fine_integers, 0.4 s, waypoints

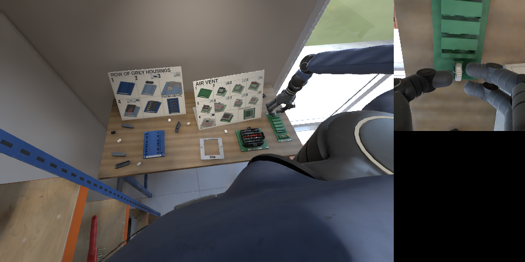R 471 -801 884, 3 8 -100, 35 93 9, 16, tips 0 -20 159, 15 18 160, -15 18 160. Camera 116 -44 1720, 47 -24 -85, -47 -88 -1
47134,-80051,88379,5594,30748,1354,1572,0,-1990,15852,1517,1819,16032,-1517,1846,16028

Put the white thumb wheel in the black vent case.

47106,-80059,88011,5583,30675,1462,1552,0,-1699,15856,1517,1575,16028,-1517,1652,16025
